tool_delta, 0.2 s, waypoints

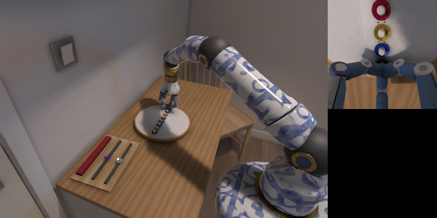R 43 587 847, 0 100 0, -62 0 78, 0, tips 0 -8 133, 6 4 133, -7 4 133. Base. Camera 626, 2 58 82, 100 -3 0

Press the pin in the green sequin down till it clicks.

R500500510500500500511t500519484i476486475m524487475 B500500500
